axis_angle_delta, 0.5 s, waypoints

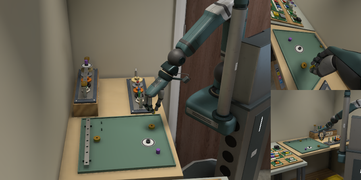R 127 407 890, -1 0 -100, 21 98 0, 6, tips 15 36 124, 24 58 125, 7 58 125. Base. Camera -689 1231 1641, 65 -57 -49, -66 -75 0

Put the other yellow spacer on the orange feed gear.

position: 18.2 -9.3 4.0; rotation: -0.02 -0.01 -1.00 28.1; gripper: 0.0; thumb: 0.1 0.5 -0.2; index: -0.1 -0.2 -0.1; middle: 0.0 -0.3 -0.1
